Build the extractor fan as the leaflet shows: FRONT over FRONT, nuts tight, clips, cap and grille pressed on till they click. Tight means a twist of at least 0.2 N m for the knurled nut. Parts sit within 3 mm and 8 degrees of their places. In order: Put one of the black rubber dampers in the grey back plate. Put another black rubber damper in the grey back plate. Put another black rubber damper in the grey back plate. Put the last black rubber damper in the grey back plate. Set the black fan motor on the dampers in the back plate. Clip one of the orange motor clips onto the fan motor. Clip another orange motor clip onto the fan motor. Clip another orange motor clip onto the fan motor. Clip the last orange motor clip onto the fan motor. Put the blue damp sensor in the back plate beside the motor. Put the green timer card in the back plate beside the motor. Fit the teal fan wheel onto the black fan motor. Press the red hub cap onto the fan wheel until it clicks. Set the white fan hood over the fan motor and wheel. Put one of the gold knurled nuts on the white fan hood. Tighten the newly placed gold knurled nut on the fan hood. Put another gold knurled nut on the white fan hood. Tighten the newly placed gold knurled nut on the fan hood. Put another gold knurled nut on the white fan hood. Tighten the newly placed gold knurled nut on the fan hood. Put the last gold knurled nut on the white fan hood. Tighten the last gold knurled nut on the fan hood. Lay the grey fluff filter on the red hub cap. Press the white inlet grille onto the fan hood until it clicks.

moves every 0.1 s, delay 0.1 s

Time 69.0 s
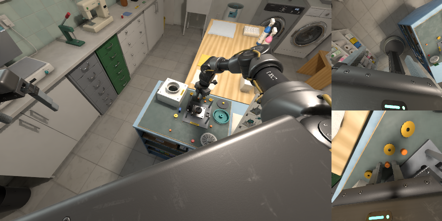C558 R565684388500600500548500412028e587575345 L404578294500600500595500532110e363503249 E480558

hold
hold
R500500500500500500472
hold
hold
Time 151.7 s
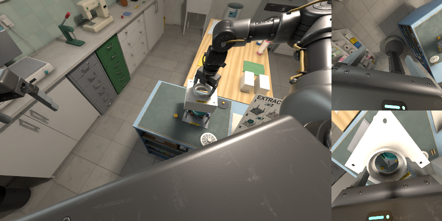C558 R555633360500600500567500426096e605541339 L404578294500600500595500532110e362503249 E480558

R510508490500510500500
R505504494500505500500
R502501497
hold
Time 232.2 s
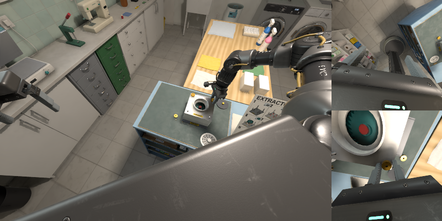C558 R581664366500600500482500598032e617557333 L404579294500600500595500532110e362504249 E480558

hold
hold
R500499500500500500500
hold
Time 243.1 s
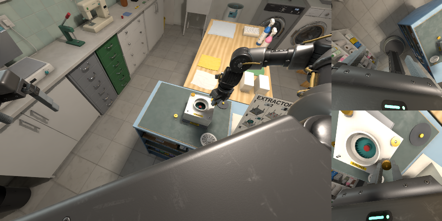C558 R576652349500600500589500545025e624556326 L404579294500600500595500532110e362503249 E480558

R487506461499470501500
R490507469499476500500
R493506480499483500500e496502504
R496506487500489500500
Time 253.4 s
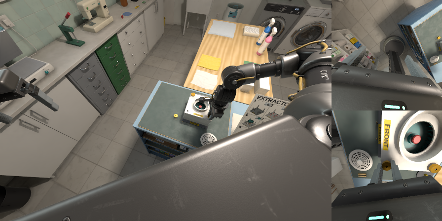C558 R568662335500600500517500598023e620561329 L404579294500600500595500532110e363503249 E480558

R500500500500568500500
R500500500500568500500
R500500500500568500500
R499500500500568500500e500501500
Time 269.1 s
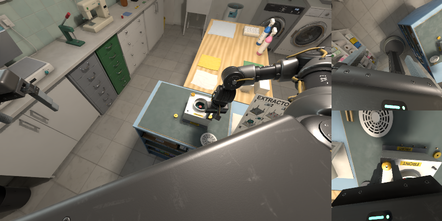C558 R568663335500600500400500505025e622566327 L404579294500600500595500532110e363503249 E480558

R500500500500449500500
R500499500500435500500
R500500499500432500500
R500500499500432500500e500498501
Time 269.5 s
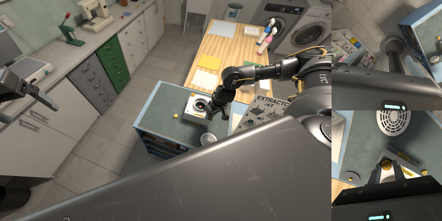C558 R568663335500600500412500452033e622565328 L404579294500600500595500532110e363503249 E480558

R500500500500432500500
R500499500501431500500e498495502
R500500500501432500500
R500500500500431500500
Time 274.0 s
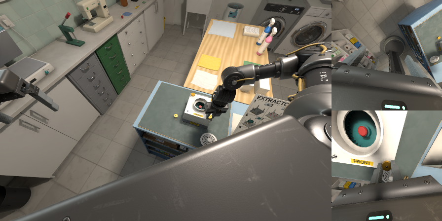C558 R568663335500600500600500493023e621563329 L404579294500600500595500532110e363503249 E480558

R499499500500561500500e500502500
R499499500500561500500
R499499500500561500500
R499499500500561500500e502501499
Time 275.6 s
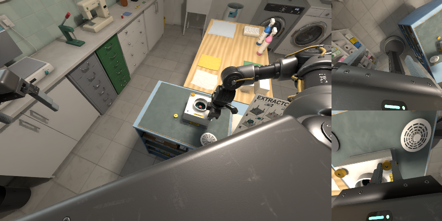C558 R568663335500600500466500406024e621564328 L404579294500600500595500532110e363503249 E480558

hold
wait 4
R500499500500516500500
R500499500500529500500
R500499500500527500500
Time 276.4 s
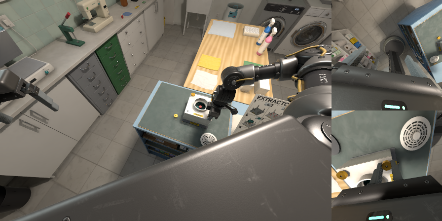C558 R568663335500600500456500410025e621564328 L404579294500600500595500532110e363503249 E480558

R500499500500514500500
hold
hold
hold
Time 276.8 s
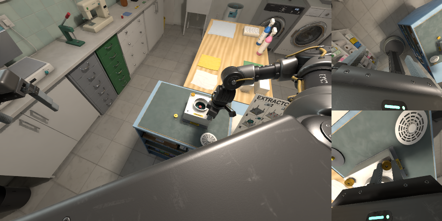C558 R568663335500600500441500419025e621565328 L404579294500600500595500532110e363503249 E480558

R500499500500516500500
R500499500500529500500
R500499500500527500500e502498500
hold
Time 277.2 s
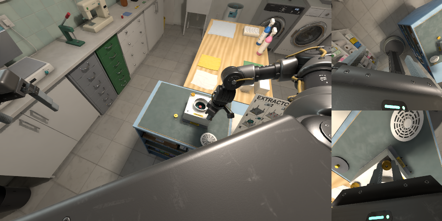C558 R568663335500600500424500435025e621565328 L404579294500600500595500532110e363503249 E480558

hold
R500499499500500500500
hold
hold
R500499499500515500500
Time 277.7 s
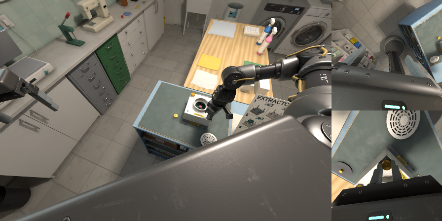C558 R568663335500600500421500439024e621564328 L404578294500600500595500532110e363503248 E480558

R500499500500528500500
R500499500500526500500
hold
hold
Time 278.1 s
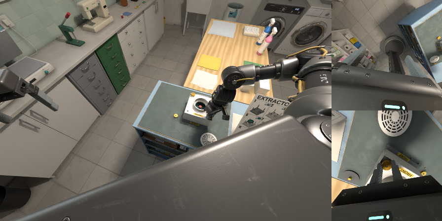C558 R568663335500600500408500461025e621565328 L404578294500600500595500532110e363503249 E480558

hold
R500500500500502500516
hold
hold
hold
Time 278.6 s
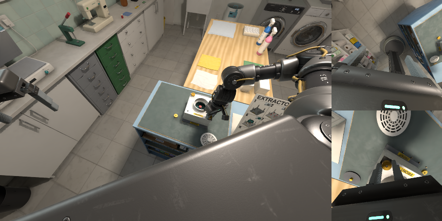C558 R568663335500600500407500463036e622565328 L404578294500600500595500532110e363503249 E480558

R500499499
R500493499
R499486500
R494481502500498500500
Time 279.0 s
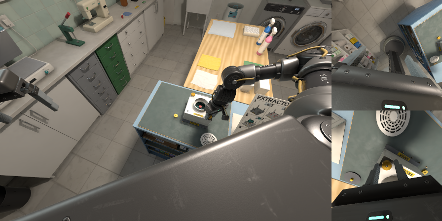C558 R568662334500600500407500463040e622565327 L404578294500600500595500532110e363503249 E480558

R487480504500496500500
R477480507500493500500e480488517
R468482509500490500500
R459488512500487500500
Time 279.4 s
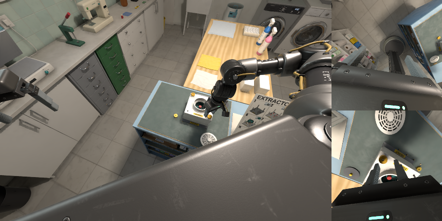C558 R564655336499600500409499459040e619561330 L404578294500600500595500532110e362503249 E480558

R452495514500485500500e452492530
R449499515500485500500e445491530
R447500516500484500500
R448504515500484500500
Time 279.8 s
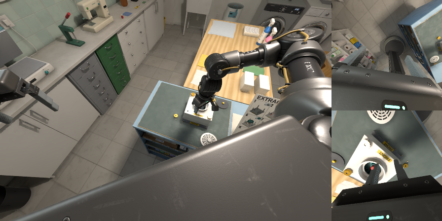C558 R548652341500600500417500444040e603558341 L404579294500600500595500532110e363503249 E480558

R449508515500484500500
R455517513500486500500
R461525511501488500500
R471535508501491500500
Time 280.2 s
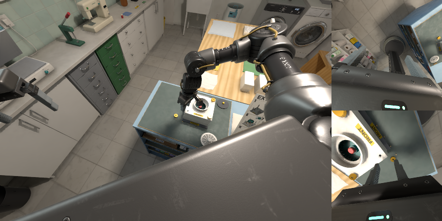C558 R529654347500600499431500428040e583559349 L404578294500600500595500532110e363503249 E480558

R479542506501494500500
R489543503500497501500
R496539501
R501529500
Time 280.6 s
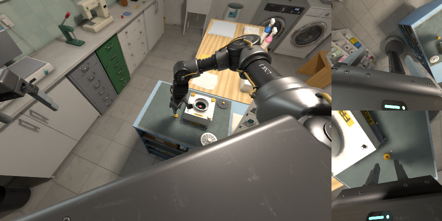C558 R520669350500600500438500422040e572570349 L404578294500600500595500532110e363503249 E480558

R501520500
R501512500
R500507500
hold
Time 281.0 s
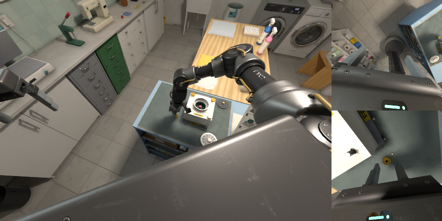C558 R519678350500600500438500422040e571576348 L404578294500600500595500532110e363503249 E480558

hold
hold
R501504499
R501508499
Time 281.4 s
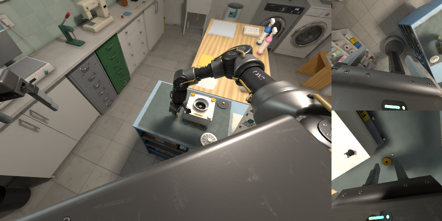C558 R519679350500600500438500422040e571576348 L404578294500600500595500532110e363503249 E480558

R501512499500500499500
R500512500
R500511500
R500509500
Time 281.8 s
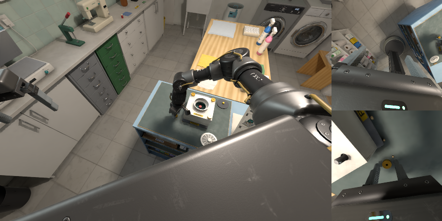C558 R520683350500600500438500422040e570579347 L404578294500600500595500532110e363503249 E480558

R500505500
hold
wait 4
R500501500
hold
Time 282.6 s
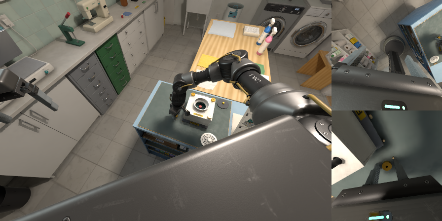C558 R520685350500600500438500422040e570581347 L404578294500600500595500532110e363503249 E480558

hold
hold
R500500500500500500460
hold
hold
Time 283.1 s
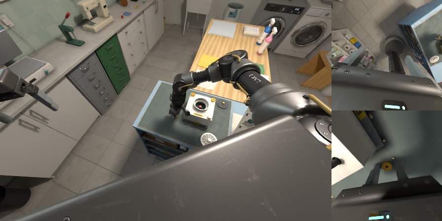C558 R520685350500600500438500422040e570581347 L404578294500600500595500532110e363503249 E480558

hold
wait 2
R500498500
R500492500
R500484500500499500500
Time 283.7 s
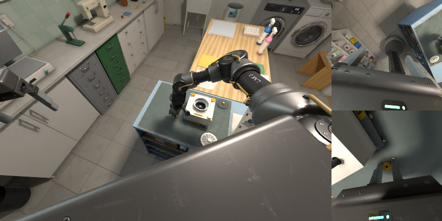C558 R520685350500600500438500422025e570581347 L404578294500600500595500532110e363503249 E480558

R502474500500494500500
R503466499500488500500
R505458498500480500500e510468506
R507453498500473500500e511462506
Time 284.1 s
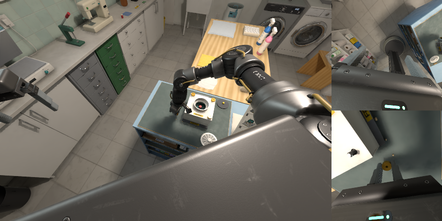C558 R520677350500600500443500418025e572575348 L404578294500600500595500532110e363503249 E480558

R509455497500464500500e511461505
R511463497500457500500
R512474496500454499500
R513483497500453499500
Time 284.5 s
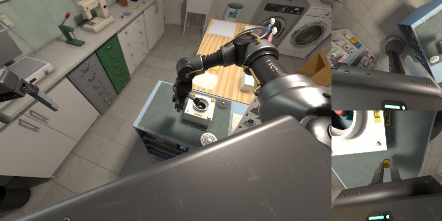C558 R523660349499600501483501401009e577562350 L404578294500600500595500532110e363503249 E480558

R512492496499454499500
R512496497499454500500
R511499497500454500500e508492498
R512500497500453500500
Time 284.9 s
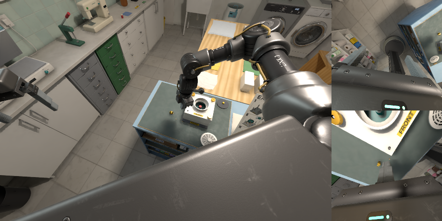C558 R528656347500600500542500409000e581557349 L404578294500600500595500532110e363503249 E480558

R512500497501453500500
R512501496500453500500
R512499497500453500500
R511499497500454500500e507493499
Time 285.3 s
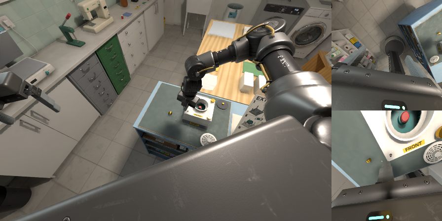C558 R532658346500600500586501450000e584557348 L404580294500600500595500532110e362504249 E480558

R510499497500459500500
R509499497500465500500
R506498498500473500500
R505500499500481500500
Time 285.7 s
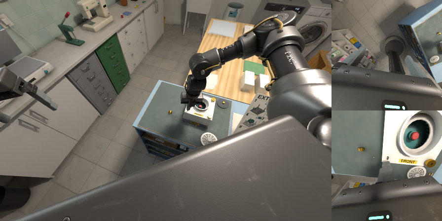C558 R536654345499600500600501502000e587552348 L404577294500600500595500532110e363503248 E480558

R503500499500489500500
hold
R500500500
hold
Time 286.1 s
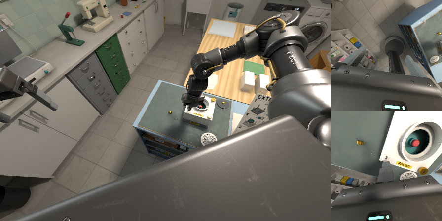C558 R537655345499600500598501520000e588552347 L404577294500600500595500532110e363503248 E480558

hold
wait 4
R495499502497503499540
R488499505493506498500
R479501509488510498500
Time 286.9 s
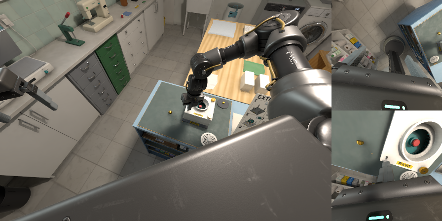C558 R536655345500600498598500518000e588552348 L404577294500600500595500532110e363503249 E480558

R472504512483513498500
R463510515478518498500
R457517517475520499500
R457527517475520501500
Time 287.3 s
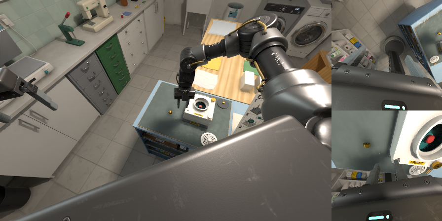C558 R525657350500597475600500499040e576554350 L404577294500600500595500532110e363503249 E480558

R463535515479517502500
R472538512484513503500
R480537508489509502500
R489529505495505502500
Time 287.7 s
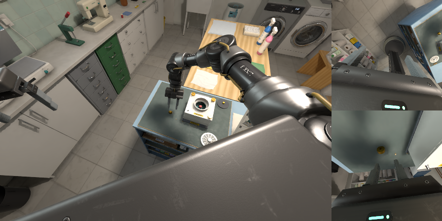C558 R512669355489586451598500479040e555569350 L404578293500600500595500532110e363503248 E480558

R496520502
R500511502501501500500
R502507501
R501504501
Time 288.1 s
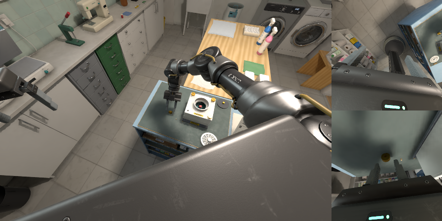C558 R510677356487585449597500476040e546578347 L404577294500600500595500532110e363503248 E480558

hold
hold
hold
hold
hold
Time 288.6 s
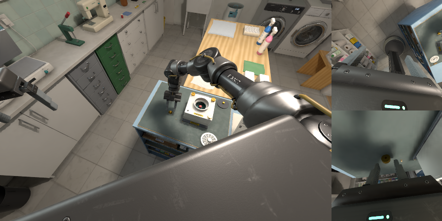C558 R510677357487585449597500476040e545579347 L404578294500600500595500532110e363503248 E480558

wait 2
R500504500499498500500
R500508500499496500500
R499511499500496500500
R500511500
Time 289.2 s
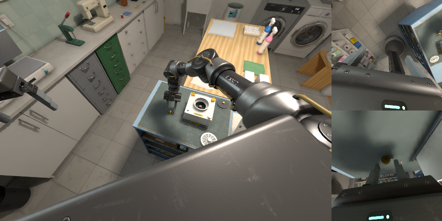C558 R510679357488585448597500478040e542580346 L404577294500600500595500532110e363503248 E480558

R500510500
R501509500
hold
hold
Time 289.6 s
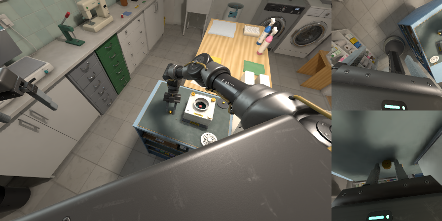C558 R510682357489585448598500479040e539583344 L404577294500600500595500532110e363503248 E480558

R500500500
hold
hold
R500500500500500501460
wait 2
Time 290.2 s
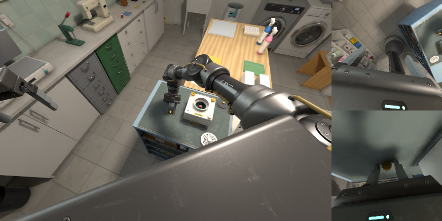C558 R510683357489585448598500479040e539584344 L404577294500600500595500532110e363503248 E480558

hold
hold
hold
R500497500501500499500
R501490501504500499500
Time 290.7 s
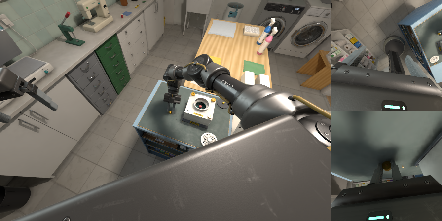C558 R510683357489585448598501479023e539584344 L404577294500600500595500532110e363503248 E480558

R501483503509500498500
R502478506516500497500
R501475509524500495500
R501474512532501494500e540465511
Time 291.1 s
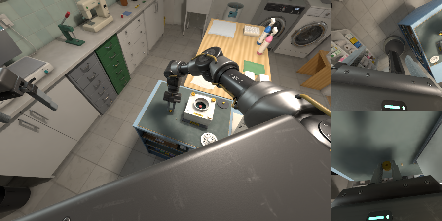C558 R511678357491590458598500480023e549577348 L404578294500600500595500532110e363503248 E480558

R500478514538501493500
R501484515543501491500
R501491516546501490500
R501496517548501490500
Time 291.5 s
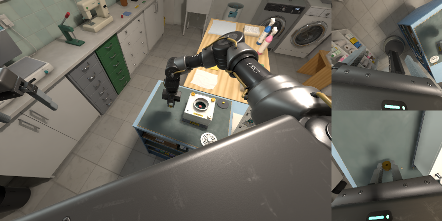C558 R511670363501600502598500478023e559566351 L404577294500600500595500532110e363503249 E480558

R501503517546501490500
R501511515544501490500
R500516511538500491500e432548472
R499519507532500493500e437549466
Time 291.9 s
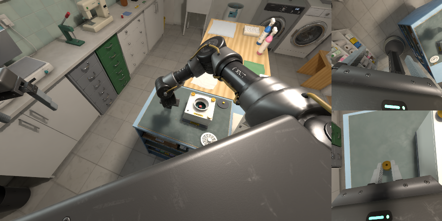C558 R512671369514581557597500476023e543572348 L404578294500600500595500532110e363503248 E480558

R499518505524500495500e446539466
R500518504517500496500e461532471
R500513503510500497500e477521480
R501508501
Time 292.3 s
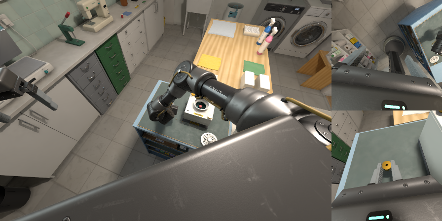C558 R512677371519557580597501476023e524587337 L404578294500600500595500532110e363503248 E480558

hold
hold
hold
R500504499
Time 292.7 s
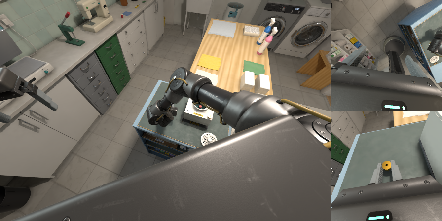C558 R512679372520553582597501476023e521590335 L404578294500600500595500532110e363503248 E480558

R500508499
R501509499
R501507500
R501504500
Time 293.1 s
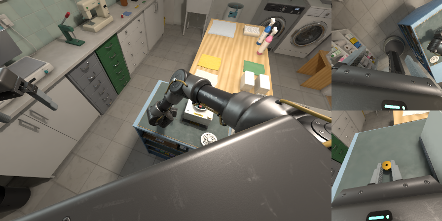C558 R512681371520553582597500476023e521592334 L404578294500600500595500532110e363503248 E480558

R500503500
hold
hold
R500501500500500500500
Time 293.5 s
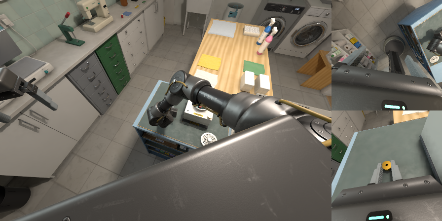C558 R512683372520553582597500476023e521593333 L404577294500600500595500532110e363503249 E480558

hold
hold
R500501500500500500517
hold
hold
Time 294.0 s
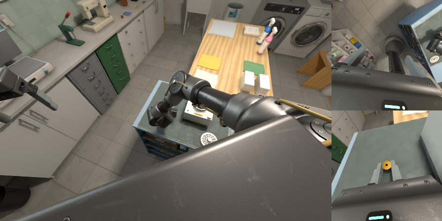C558 R512683372520553583597500476027e521593333 L404578294500600500595500532110e363503249 E480558

hold
hold
hold
R500496500
R500489500
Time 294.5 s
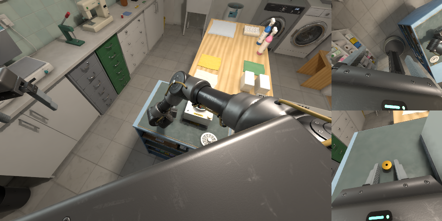C558 R512683372520553582597500476040e521593333 L404578294500600500595500532110e363503248 E480558

R500482500497500500500e500480510
R501478500492499501500e507467519
R500477501485498503500e520453528
R501479501478497504500e539444535
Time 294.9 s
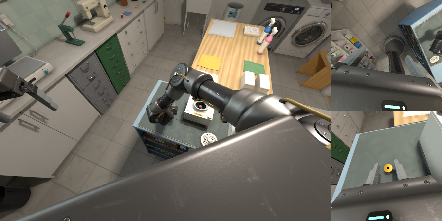C558 R512676371519558579597500477040e521586337 L404577294500600500595500532110e363503248 E480558

R501484500470495505500e566450536
R500494498462494506500e587468530
R499503499459493507500e584486519
R498509500459493507500
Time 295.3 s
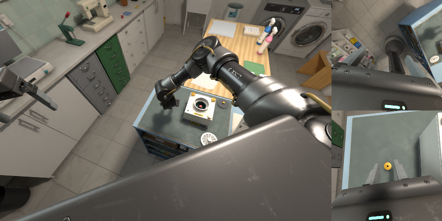C558 R512672371511585551598498482040e542570349 L404578294500600500595500532110e363503248 E480558

R498512499465493506500
R497512498470494505500
R498511498478496503500
R499508498485497502500
